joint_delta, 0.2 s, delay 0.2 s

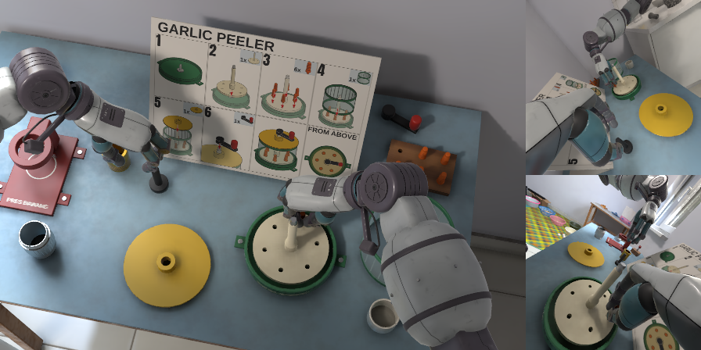R joints 30 50 -29 101 86 -65 -58, 564 -254 70, 2 8 -100, 21 97 9, 0, tips 22 49 153, 30 64 154, 5 71 155. L joints 60 43 -60 104 82 -64 -38, 593 66 154, 0 -1 -100, -7 100 -1, 32, tips 22 -32 153, 30 -84 154, 6 -85 154. Torso joints 543. Camera 33 -260 1387, 42 7 -91, 16 -99 0

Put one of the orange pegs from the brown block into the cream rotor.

R496499502498506503494500t501511496i500495498m500494497 L500500500500500500500499t499501500i500500500
